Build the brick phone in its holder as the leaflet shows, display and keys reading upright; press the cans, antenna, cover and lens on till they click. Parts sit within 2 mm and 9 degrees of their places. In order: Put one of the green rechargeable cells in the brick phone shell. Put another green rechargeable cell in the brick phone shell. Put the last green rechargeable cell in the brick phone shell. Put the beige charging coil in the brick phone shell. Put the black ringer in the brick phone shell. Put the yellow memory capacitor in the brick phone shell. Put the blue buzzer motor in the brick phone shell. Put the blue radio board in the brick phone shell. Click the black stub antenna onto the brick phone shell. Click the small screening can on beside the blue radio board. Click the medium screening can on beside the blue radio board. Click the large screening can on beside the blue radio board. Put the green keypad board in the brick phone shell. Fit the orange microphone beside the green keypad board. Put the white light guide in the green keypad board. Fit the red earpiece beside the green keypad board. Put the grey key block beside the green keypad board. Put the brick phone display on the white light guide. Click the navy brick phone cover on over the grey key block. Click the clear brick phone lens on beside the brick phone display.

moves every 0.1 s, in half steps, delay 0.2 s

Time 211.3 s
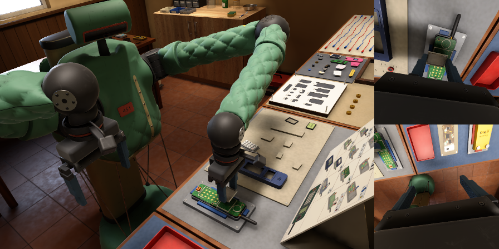C534 R445607362500600500442500418110e319557366 L511658392500600501439500421046e563581506

hold
hold
hold
L499504501
L500512503
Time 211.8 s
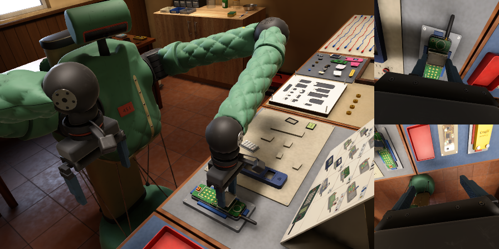C534 R445607362500600500442500418110e319557366 L510658391500600500438500421046e563581505

L500512503
L500508503
L500506503
L500504503
L500502503
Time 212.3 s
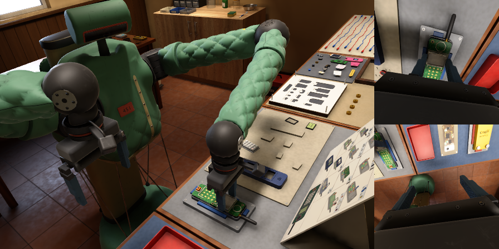C534 R445607362500600500442500418110e319557366 L510662391500600500438500421046e563583504

hold
hold
L499498501501498501510
L499498501501498501505
L500498503500500500500
hold
